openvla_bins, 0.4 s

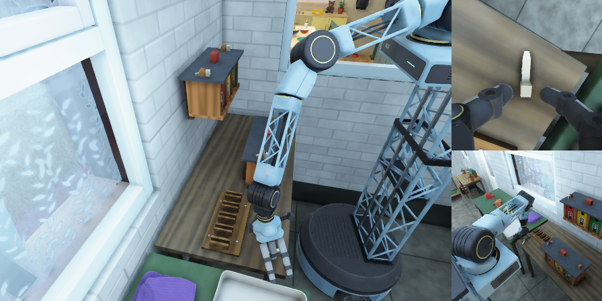R 161 365 976, 15 81 56, 21 53 -82, 34, tips 0 -30 176, 30 124 157, 0 27 177, -30 126 156. Base. Camera 923, 0 -79 -61

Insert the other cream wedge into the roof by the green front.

128 132 131 128 128 128 10 128 128 129 128 130 126 128 132 131 128 128 128 128 128 128
